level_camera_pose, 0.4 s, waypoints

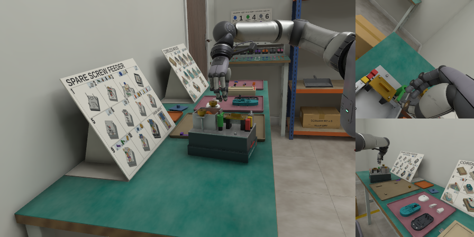R 121 203 822, 8 100 -5, -44 -1 -90, 11, tips 12 27 104, 20 51 105, 5 52 105, -9 35 52. Base. Camera 369, -2 30 95, 100 6 0
R530551456508600495456499410011t500500500i500500500m500500500r500500500 B500500500

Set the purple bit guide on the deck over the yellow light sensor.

R516550470512598486419501442013t500499501i500501500r500499504
